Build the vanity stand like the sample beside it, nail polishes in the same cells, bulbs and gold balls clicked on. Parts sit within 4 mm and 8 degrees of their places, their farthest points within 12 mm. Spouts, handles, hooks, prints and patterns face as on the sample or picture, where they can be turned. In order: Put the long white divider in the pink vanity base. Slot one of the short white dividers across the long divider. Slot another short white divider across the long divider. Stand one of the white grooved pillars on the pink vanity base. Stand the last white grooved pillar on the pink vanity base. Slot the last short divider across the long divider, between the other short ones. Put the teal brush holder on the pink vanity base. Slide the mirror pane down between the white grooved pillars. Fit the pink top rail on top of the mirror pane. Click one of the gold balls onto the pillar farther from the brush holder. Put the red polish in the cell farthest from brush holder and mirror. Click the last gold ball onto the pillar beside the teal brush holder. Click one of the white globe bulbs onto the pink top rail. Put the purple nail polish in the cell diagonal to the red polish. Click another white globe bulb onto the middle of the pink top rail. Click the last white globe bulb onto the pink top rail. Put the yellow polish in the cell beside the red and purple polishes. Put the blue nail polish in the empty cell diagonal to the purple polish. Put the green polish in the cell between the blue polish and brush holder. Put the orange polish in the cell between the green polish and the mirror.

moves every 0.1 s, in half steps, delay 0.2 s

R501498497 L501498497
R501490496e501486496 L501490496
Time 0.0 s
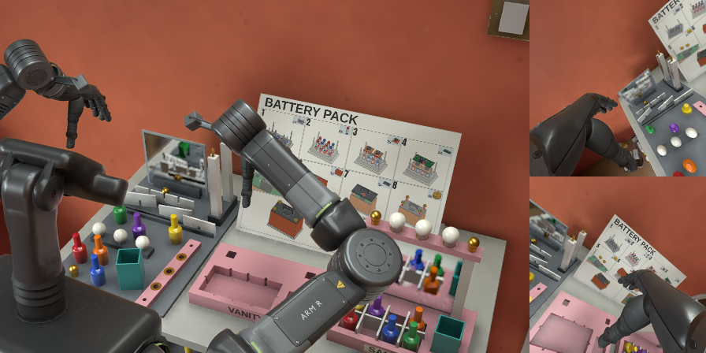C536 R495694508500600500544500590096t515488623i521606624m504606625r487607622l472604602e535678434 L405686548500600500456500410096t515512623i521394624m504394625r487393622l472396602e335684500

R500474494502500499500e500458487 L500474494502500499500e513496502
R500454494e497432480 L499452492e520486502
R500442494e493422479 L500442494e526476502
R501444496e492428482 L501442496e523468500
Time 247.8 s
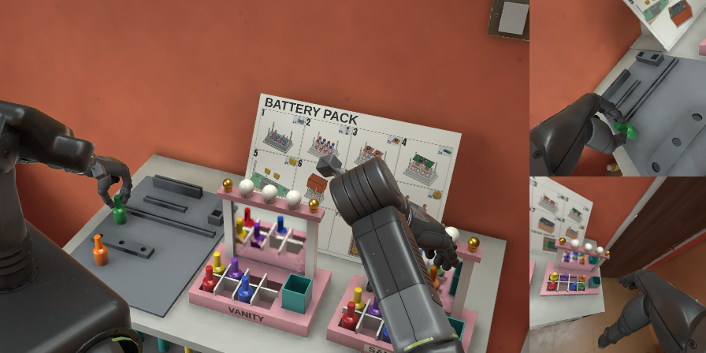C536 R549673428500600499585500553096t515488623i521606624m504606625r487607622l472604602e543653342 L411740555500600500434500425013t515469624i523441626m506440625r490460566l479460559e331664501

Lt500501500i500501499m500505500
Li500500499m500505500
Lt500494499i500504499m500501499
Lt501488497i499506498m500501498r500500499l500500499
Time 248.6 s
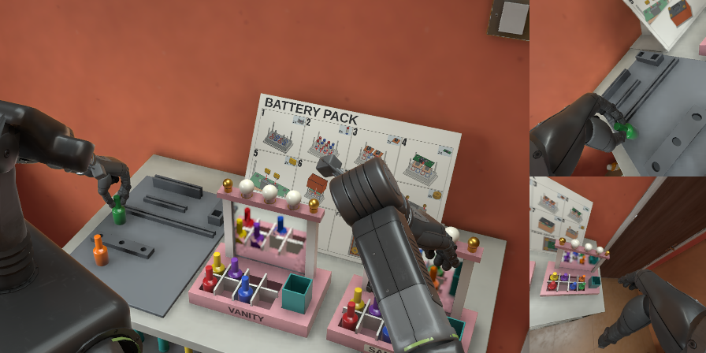C536 R549673428500600499585500553096t515488623i521606624m504606625r487607622l472604602e543653342 L411740555500600500434500425007t514467624i524444626m506445625r490460564l479460558e331664501

L548444461l501499498e508488510
L568444446500498500500t502489497r500500497l500500498e522484520
L576446439501498502500t503488497i498508497m499505498l500500498e532482524
L580448433t503487496i498509497m499506498r500499497l500500498e543482529
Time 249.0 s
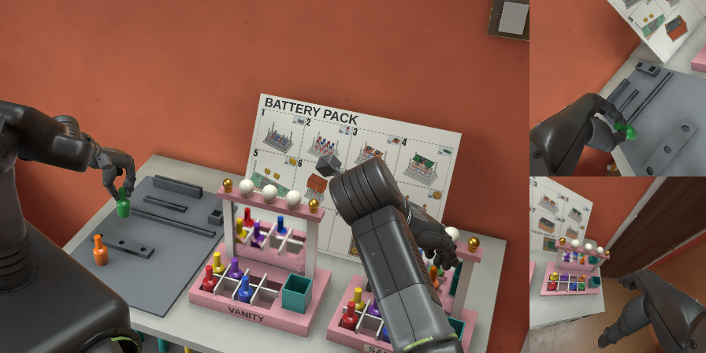C536 R549673428500600499585500553096t515488623i521606624m504606625r487607622l472604602e543652342 L418730550501600500435500424007t514467624i524444626m506445625r490460561l479460555e331663501

L580448433500498500500t503486496l500499498e548480532
L580448433e557476533
L578450433500498500500r500499499l500499499e565474534
L580450433500498500500l500499499e574468535
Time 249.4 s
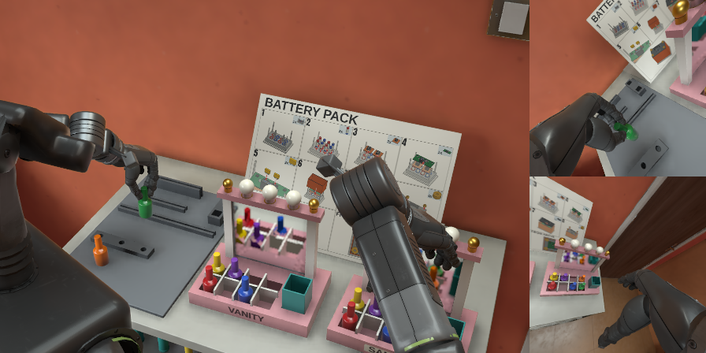C536 R549673428500600499585500553096t515488623i521606624m504606625r487607622l472604602e543652342 L432721539500600500436500423006t514466624i524444626m506446625r490460558l479460553e339659506

L580454433
L582456432i498510496r499499499
L583460430500498500500
L583468430e606466517
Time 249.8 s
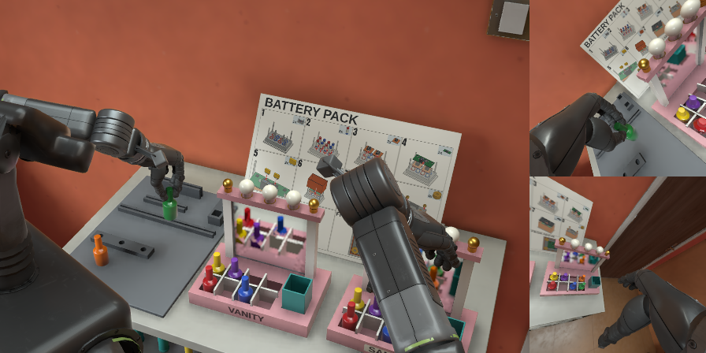C536 R549673428500600499585500553096t515488623i521606624m504606625r487607622l472604602e543653342 L450710524500600501437500422006t514466625i524444626m506446625r490459557l478458551e353653513

L584474427e610468511
L584484427e614474503
L586494426499498498500e618480496
L585514429e621492488
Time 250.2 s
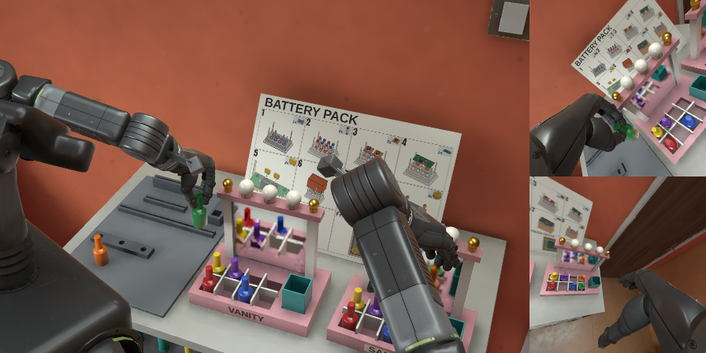C536 R549673428500600499585500553096t515488623i521606624m504606625r487607622l472604602e543652342 L467704509500600501438500422006t514466625i524445626m506446625r490458556l478458551e374647517

L582524432500498500500e618502485
L576540434500498500500e610518479
L569558439499498498500e602530476
L557574447499498498500e590540474
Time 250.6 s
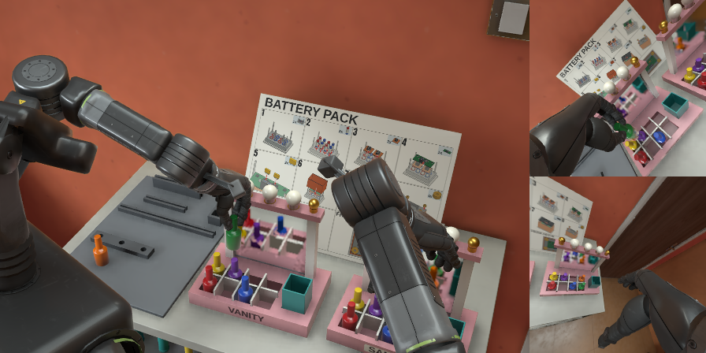C536 R549673428500600499585501553096t515488623i521606624m504606625r487607622l472604602e543653342 L484708495500600501439500421006t514466625i524445626m506446625r490458556l478458551e398645515

L543580461
L525572476
L511556490
L501528497499498498500
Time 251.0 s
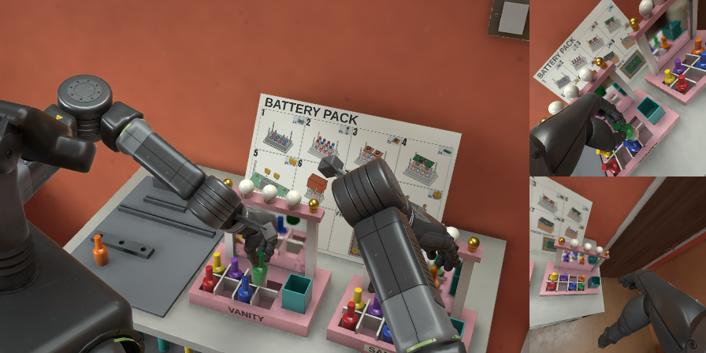C536 R549673428500600500585500553096t515488623i521606624m504606625r487607622l472604602e543652342 L496723485500600500440500420006t514466625i524445626m506446625r490458556l478458551e417652510

L497510499
hold
hold
hold
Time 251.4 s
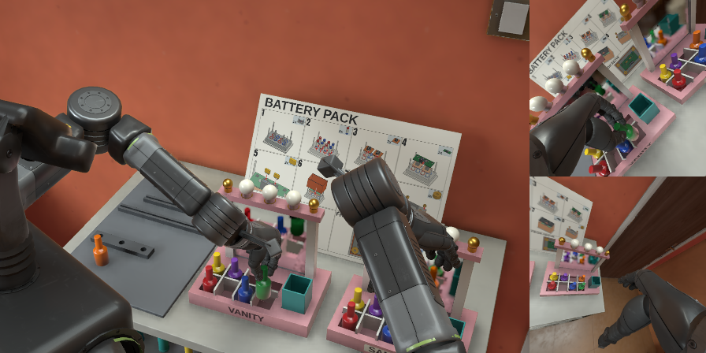C536 R549673428500600499585500553096t515488623i521606624m504606625r487607622l472604602e543652342 L497729485500600500441500419006t514466625i524445626m506446625r490458556l478458551e420657509

L496512501501500496500
L495528504502500493500
L495542504e499524503
L496542501t503490497i498508497m500503498r500499499e506522498
L497534499t501496499i499503499m500501499r500499500e506518498
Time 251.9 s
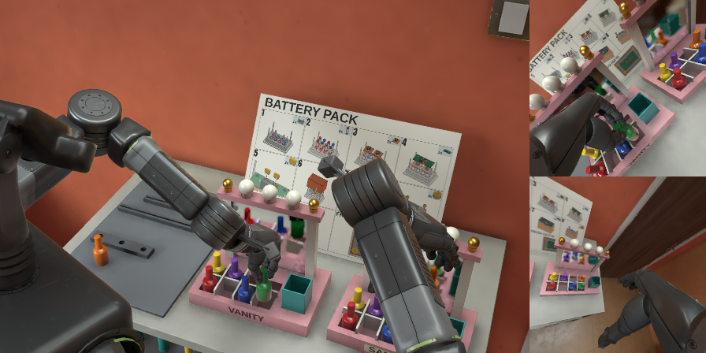C536 R549673428500600500585500553096t515488623i521606624m504606625r487607622l472604602e543652342 L497732485503600500441502420006t514466625i524445626m506446625r490458556l478458551e419660509

L497524499t500501500i500499500m500499500r500501500e502516499
L498512501t500501500i500499500m500499500r500501500e502508499
Lt500501500i500498500m500498500
Lt500502500i500498500m500497500
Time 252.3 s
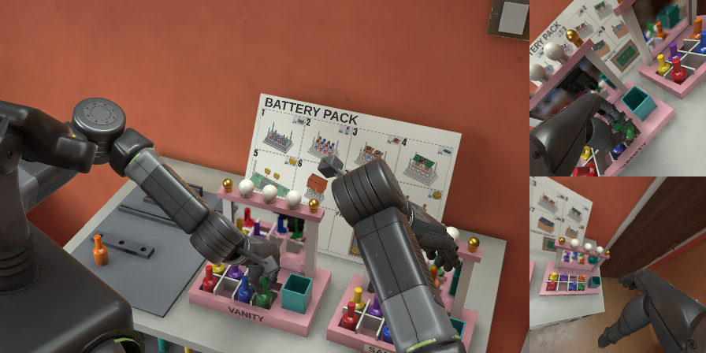C536 R549673428500600499585500553096t515488623i521606624m504606625r487607622l472604602e543653342 L497739485503600501441502419008t514468625i524444626m506445625r490458556l478458551e420663509

L497498499t500505499i500493499m500492500r500500502l500501501
Li500491499m500490500r500501504
Lt501502500i500494500m500493500l501502505
Lr500501506l500501504
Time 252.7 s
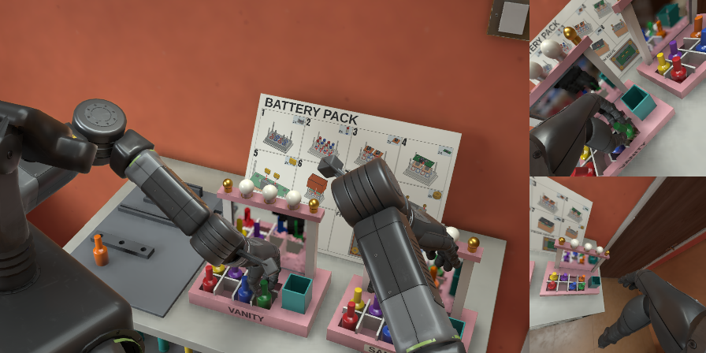C536 R549673428500600499585500553096t515488623i521606624m504606625r487607622l472604602e543653342 L497740485503600501441503419014t514470625i524441626m506441625r490459557l478458551e420664509

Lm501500500
Lr500500504l500500502
L498494501r500500502
L498482501r500500502l501500502
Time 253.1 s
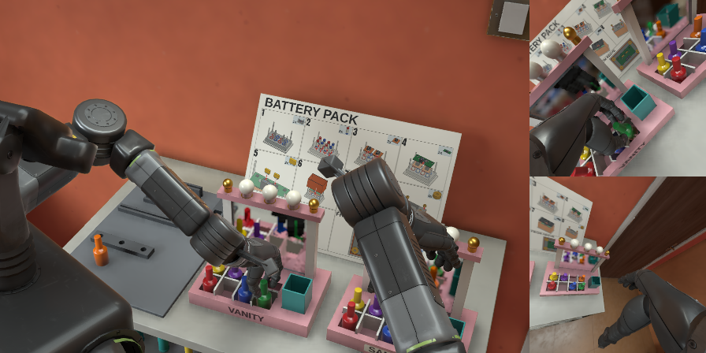C536 R549673428500600499585500553096t515488623i521606624m504606625r487607622l472604602e543653342 L497740485503600501441503419023t515472624i524434626m506434625r490460563l478460556e420664509

L498464501
L490452502t500502500i500498500m500497501l500500502
L477446506
L451456518500502500500m500498500e454466519
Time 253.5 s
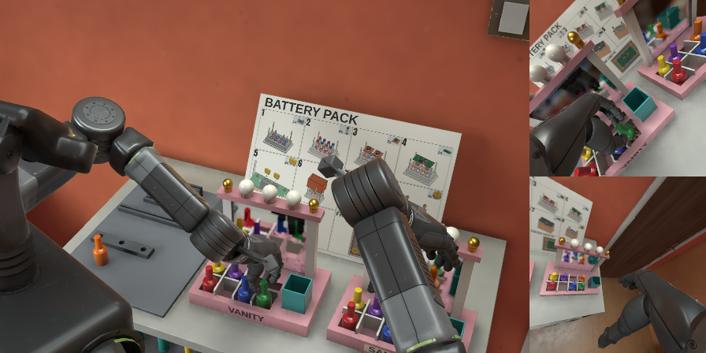C536 R549673428500600499585500553096t515488623i521606624m504606625r487607622l472604602e543653342 L497737485503600501441503420022t515472625i524435626m507435625r490460566l479460558e420662509

L422474531l501501501e424472530
L400490541498504501500e403484531
L392500541499504503500
L390500542
